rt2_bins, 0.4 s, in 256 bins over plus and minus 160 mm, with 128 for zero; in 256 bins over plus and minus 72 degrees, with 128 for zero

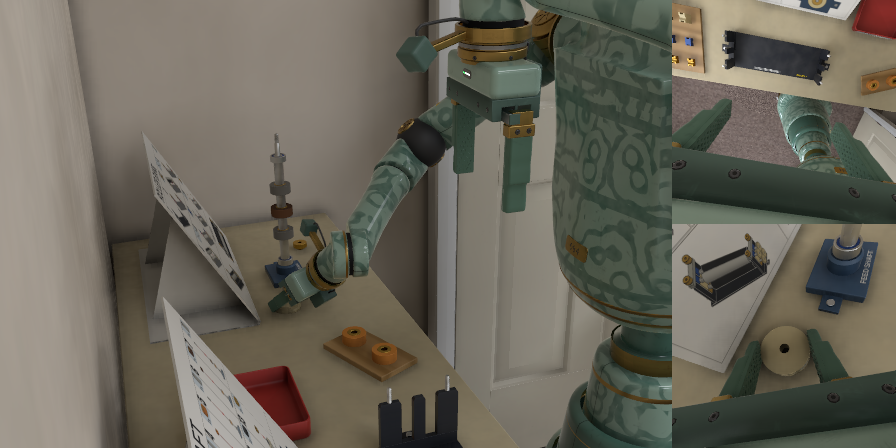R 548 -300 19, 42 -64 -64, -83 -55 0, 50. L 420 278 419, 1 -1 -100, 1 -100 1, 110. Base. Camera 722 959 671, -20 -91 -37, -97 23 -4

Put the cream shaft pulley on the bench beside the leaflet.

0 127 129 127 128 128 128 99 128 128 128 128 128 128 0 128 128 128
